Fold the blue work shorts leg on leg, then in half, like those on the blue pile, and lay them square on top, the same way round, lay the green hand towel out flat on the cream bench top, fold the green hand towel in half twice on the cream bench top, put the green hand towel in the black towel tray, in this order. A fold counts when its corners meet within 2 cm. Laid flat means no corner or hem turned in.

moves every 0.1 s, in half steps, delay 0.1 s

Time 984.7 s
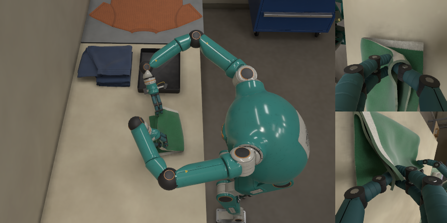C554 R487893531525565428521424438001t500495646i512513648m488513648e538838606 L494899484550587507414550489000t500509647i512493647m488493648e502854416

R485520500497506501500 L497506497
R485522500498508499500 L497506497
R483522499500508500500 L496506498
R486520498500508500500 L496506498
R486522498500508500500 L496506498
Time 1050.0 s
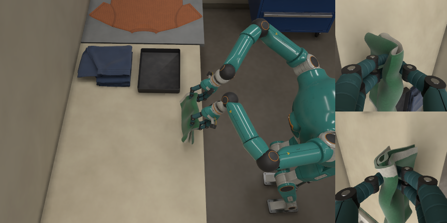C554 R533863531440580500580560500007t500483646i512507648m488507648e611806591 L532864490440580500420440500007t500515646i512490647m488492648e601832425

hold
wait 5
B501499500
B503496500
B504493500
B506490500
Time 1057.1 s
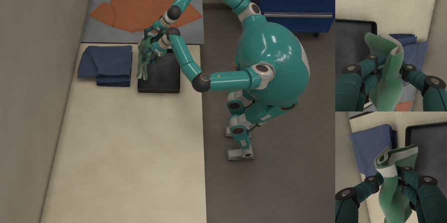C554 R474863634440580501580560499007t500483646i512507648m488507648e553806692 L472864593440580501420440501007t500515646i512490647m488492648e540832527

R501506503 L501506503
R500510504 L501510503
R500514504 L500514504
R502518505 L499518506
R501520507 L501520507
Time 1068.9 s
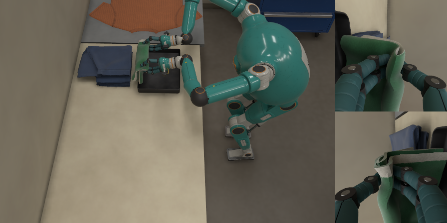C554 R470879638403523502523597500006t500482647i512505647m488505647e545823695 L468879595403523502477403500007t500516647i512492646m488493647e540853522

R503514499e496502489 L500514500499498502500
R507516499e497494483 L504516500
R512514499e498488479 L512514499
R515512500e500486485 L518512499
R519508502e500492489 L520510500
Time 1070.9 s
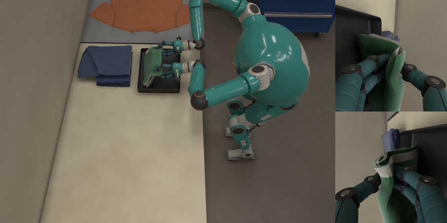C554 R488889638403523502523597500006t500482647i512505647m488505647e544819685 L486889595402522501478402500007t500516647i512492646m488493647e540860521

R506506501e498500495 L507506499
R504502500e499502493
hold
hold
hold
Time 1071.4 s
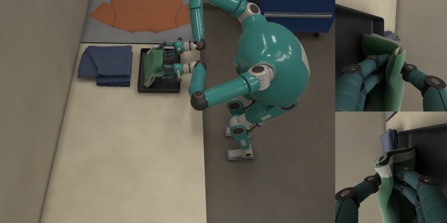C554 R489890638403523502523597500006t500482647i512505647m488505647e543820684 L487890594402522501478402501007t500516647i512492646m488493647e540861521

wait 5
R502502501 L502500501499500497500
L504502500
R504504500499500497500 L506504501501500498500
R509508500 L509508500502500496500
R511510500500500496500 L511508500500500496500
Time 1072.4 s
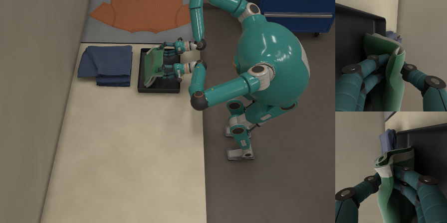C554 R490891638403524502524597500006t500482647i512505647m488505647e543820684 L488891595403524501476403500007t500516647i512492646m488493647e540861522

R509510500500500496500 L511510500498500495500
R509508500499500493500 L511510500500502491500
R509510500500500489500 L509510500500502489500
R509510500499500487500 L507510499499500487500
R507510499500500485500e504498520 L506510501500500485500
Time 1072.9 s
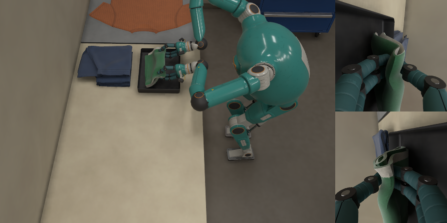C554 R493894638405531502531595499006t500482647i512505647m488505647e543820685 L491894595405532502468405501007t500516647i512491647m488493647e540861521

R506508501500500485500e505502522 L506508501500500485500
R504508502498500484500e507500523 L504508500498500484500
R504508500498500484500e507496519 L503506499498500484500
R503504499500500485500 L503506499500500485500
R503504499499498487500 L503506499499500487500
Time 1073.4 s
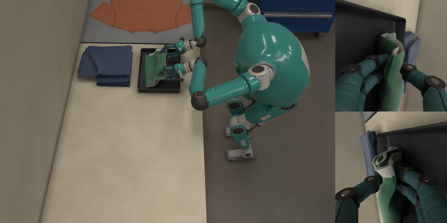C554 R494896638411545502545589499006t500482647i512506647m488506647e545819690 L493897595411546502454411501007t500516647i512491647m488493647e540859520

R502504501499500488500 L502504501499500487500
R502504501500500491500 L502502501500500491500
R500502500501500494500 L500500500501500494500
hold
hold
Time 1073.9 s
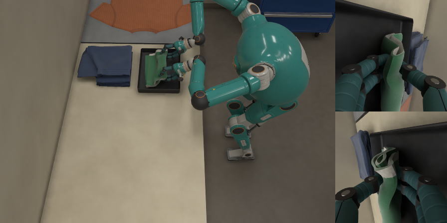C554 R495897637415552501552585499006t500482647i512506647m488506647e546817692 L493898595416554502446416501007t500516647i512491647m488493647e541857520

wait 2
R500500500501500498500 L497498501499498502500t500490496i500506497m500506497
L494494499t500502498i500493499m500492499
L496494500t500516499i500479500m500479500
L497496501t500520499i500477500m500475499
L497496501t500520500i500478500m500475499
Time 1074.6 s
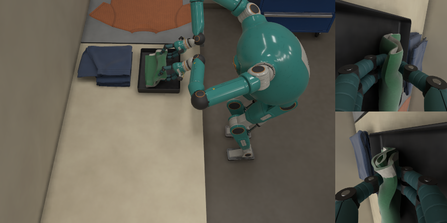C554 R495897638415553501553585499006t500482647i512506647m488506647e546817692 L492897595415553501447415501011t500517646i512488647m488489647e540857520

Lt500510499i500489499m500487499
L498498499t500503500
L498498499i500499500
L496496498501500498500
R500500500499500497500 L496496500500500496500
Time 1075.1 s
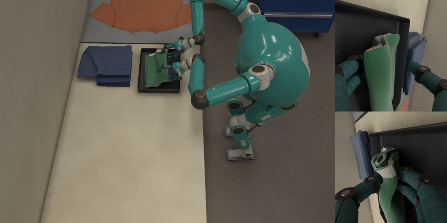C554 R495897638415553501553585499006t500482647i512506647m488506647e546817692 L492896595415553501447415501055t500537645i512465646m488464646e540856520

L494498499500500491500
R500500500499500497500 L493498501499500487500
R500502500500500496500 L493498501498500484500
R502502501501500494500 L493498501499500482500
R502504501501500494500 L491500500500500480500
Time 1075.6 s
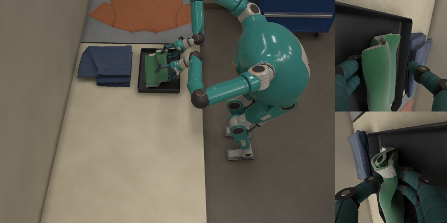C554 R495898637417555501555584499006t500482647i512506647m488506648e547817693 L490895595420560501440420501054t500536646i512465647m488464646e540854520

R501504498500500496500 L489502500501500478500
R503504499498500495500 L490504498499500478500
R502502501499500493500 L491504500499500478500
R502502501501500494500 L493506501499500478500
R500504500501500494500 L494508499500500476500
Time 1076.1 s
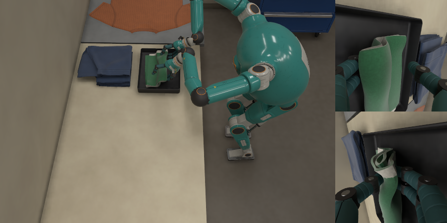C554 R495899638420560501560580499006t500483646i512506647m488506648e548816694 L488897595435576501424435501054t500536646i512465647m488464646e540851521

R500504500501500494500e504506506 L494508499500500476500
R502504501499500493500e504512511 L496508500499500478500
R502504501499500493500e501512512 L496508500499500478500
R500500500501500494500e500508511 L493506501499500478500
R502504501501500494500e499508506 L496512500499500478500
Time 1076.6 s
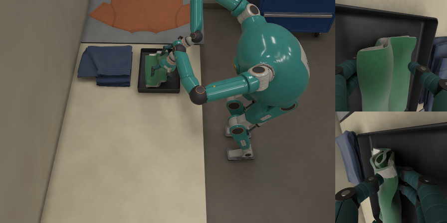C554 R496900638424565501565576499006t500483646i512506647m488506648e548817696 L487899595453588501412453501054t500536646i512465647m488464646e538852524

R502504501500500496500 L496510500500500480500
R503502499500500496500 L496508500499500482500
R501500498500500496500 L496508500498500484500
R500502500500500496500 L498506499499500487500
R500502500500500496500 L498506499500500489500
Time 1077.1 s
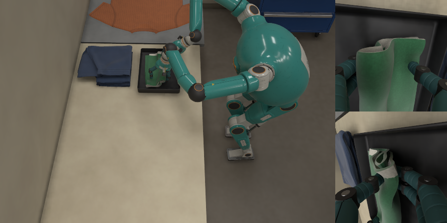C554 R496901637427569501569573499006t500483646i512506647m488506648e548818697 L486902595471596500404471502054t500536646i512465647m488464646e537852529

L500504500501500494500
hold
L500500500
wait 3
L500500500499500497500
L498502499499500493500
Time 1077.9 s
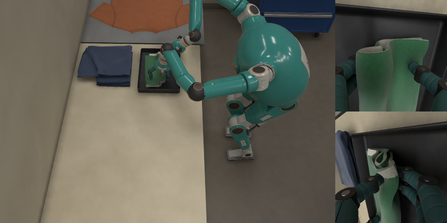C554 R496901637428570501570572499006t500483646i512506647m488506648e548818697 L486903595476597500403476502054t500536646i512465647m488464646e536853530

L497504501500500489500
L497504501501500487500
L498506499499500487500
L498506499499500488500
L500504500500500491500
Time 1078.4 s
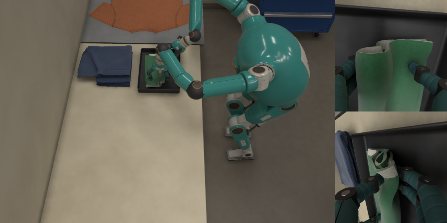C554 R496901637428570501570572499006t500483646i512506647m488506648e548818697 L486904595487599500401487502054t500536646i512465647m488464646e535853533

L499504502500500491500
hold
hold
hold
L503500497t500509500i500492500m500492500
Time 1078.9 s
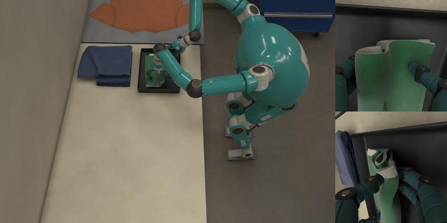C554 R496901637428570501570572499006t500483646i512506647m488506648e548818697 L486904595492600500400492502055t500536646i512465647m488464646e535854536

L508502497t500520499i500483500m500484500
L510502498t500531498i500476500m500476500
L507500499t500535495i500476499m500477500
L506500501t500529494m500483500
L506502501
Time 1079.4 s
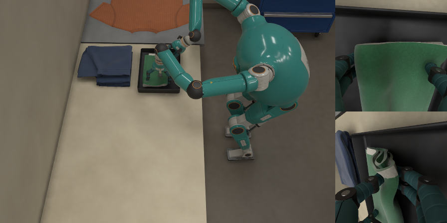C554 R496901637428570501570572499006t500483646i512506647m488506648e548818697 L488904595491600500400491502112t500569644i512440647m488440647e535854534

L506502501501500498500t500498502i500497500
L506500501t500489505
L507500499t500488505
L505500498
L504500500499500497500t500496501
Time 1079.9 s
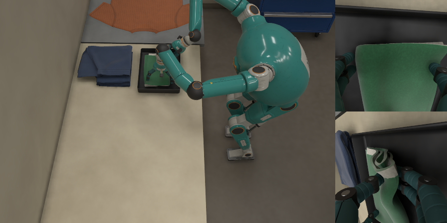C554 R496901637428570501570572499006t500483646i512506647m488506648e548818697 L489905595492600500400492502118t500569645i512435647m488434647e535854533

L506500501t500498501i500501500
L506500501t500495502i500504501m500503501
L507500499t500492502i500507501m500506501
L507500499t500491501i500507501m500507501
L506500501t500494501m500505501
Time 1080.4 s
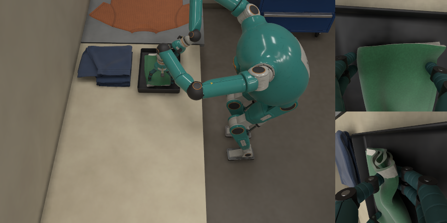C554 R496901637428570501570572499006t500483646i512506647m488506648e548818697 L491905595493600500400493502109t500564647i512439647m488438648e536854533

L506502501501500498500t500498500i500502500m500502500
L507502499
L507500499t500500499i500499499m500499499
L506500501m500499499
L504500502499500497500i500500499
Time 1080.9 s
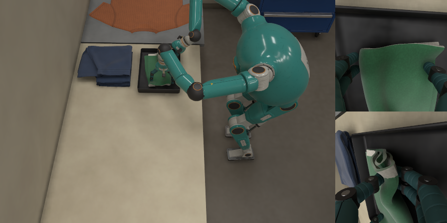C554 R496901637428570501570572499006t500483646i512506647m488506648e548818697 L493905594493600500400493502104t500562646i512442647m488441647e536854532

Li500501500m500501500
L500500500m500501500
hold
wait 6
L500496500
L500492500
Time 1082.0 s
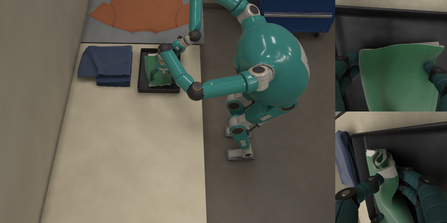C554 R496901637428570501570572499006t500483646i512506647m488506648e548818697 L493905595494600500400494502103t500562646i512442647m488441647e536854532

L501490498
L502492496e502488495
L503494493
L506496487
L507498484
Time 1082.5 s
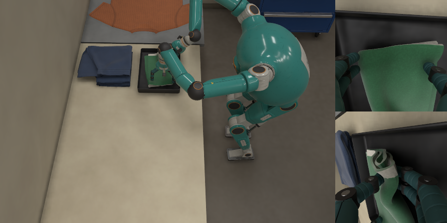C554 R496901637428570501570572499006t500483646i512506647m488506648e548818697 L494902593494600500400494502103t500561646i512442647m488441647e536852531

L507496484t500505500i500492500m500494500
L507494485
L508494488
L507492490
L506488492
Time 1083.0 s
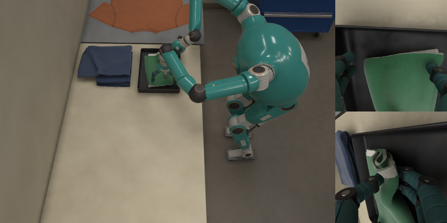C554 R496901637428570501570572499006t500483646i512506647m488506648e548818697 L496901590494600500400494502114t500566646i512435647m488436647e538852527

L504480495
L503474497
L503474499
L502474501
L500478500
